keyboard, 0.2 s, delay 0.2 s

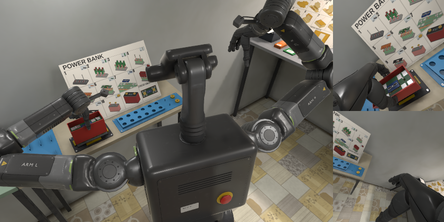R 265 421 765, 0 100 0, -27 0 96, 96, tips 15 -12 123, 21 106 124, 4 106 125, -13 107 122, -28 104 102. L -353 660 663, -1 100 0, 55 0 -83, 57, tips 15 -9 124, 24 -82 125, 6 -82 125, -10 -42 56, -22 -42 51. Base. Camera 761, -1 67 74, 100 2 0

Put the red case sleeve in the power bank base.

L> f1 w1 x15
